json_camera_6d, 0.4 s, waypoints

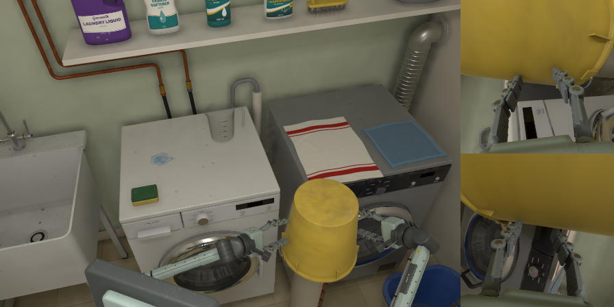R 451 238 1258, -45 -6 89, -21 -96 -17, 61. L 183 270 1256, 82 -12 57, 1 98 19, 61. Camera 1887, -5 -73 -68
{"right": {"position": [0.451, 0.238, 1.258], "rotation": [-0.868, 0.266, -0.420, -0.211, -0.962, -0.172], "gripper": 0.061}, "left": {"position": [0.183, 0.270, 1.256], "rotation": [0.579, 0.150, -0.801, 0.014, 0.981, 0.194], "gripper": 0.061}}

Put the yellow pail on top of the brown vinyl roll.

{"right": {"position": [0.444, 0.263, 1.290], "rotation": [-0.852, 0.291, -0.434, -0.214, -0.952, -0.218], "gripper": 0.060}, "left": {"position": [0.197, 0.295, 1.287], "rotation": [0.564, 0.173, -0.808, 0.039, 0.971, 0.236], "gripper": 0.059}}
